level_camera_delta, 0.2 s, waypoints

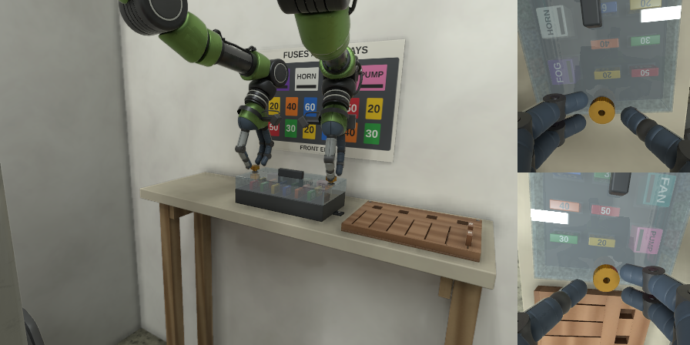R 175 165 771, 4 100 5, 37 -6 93, 29, tips 0 -24 145, 12 23 146, -12 23 146. L -8 165 892, 5 100 6, -69 7 -72, 30, tips 0 24 146, 12 -22 147, -12 -23 147. Base. Camera 1118, 0 22 98, 100 -1 0

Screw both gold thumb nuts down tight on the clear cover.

R502499500499430500499t500500500i500500500m500500500 L501500499499430500501t500500500i500500500m500500500 B500500500
